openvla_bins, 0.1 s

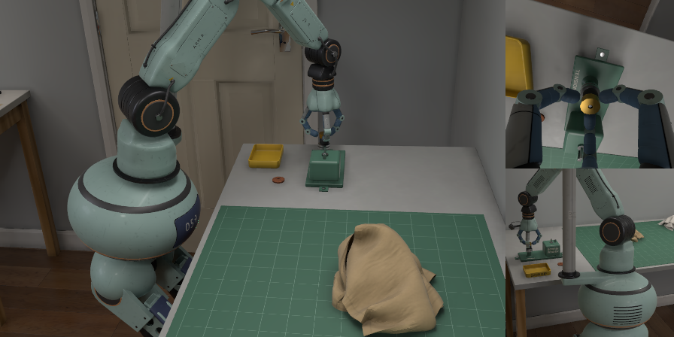R 202 -88 1753, 6 90 44, 89 15 -42, 32, tips 0 -24 132, 20 12 132, -21 12 132. Base. Camera 1549, -5 -90 -44

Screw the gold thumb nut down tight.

128 128 128 126 90 109 57 128 128 128 128 128 128 128 128 128 128 128 128
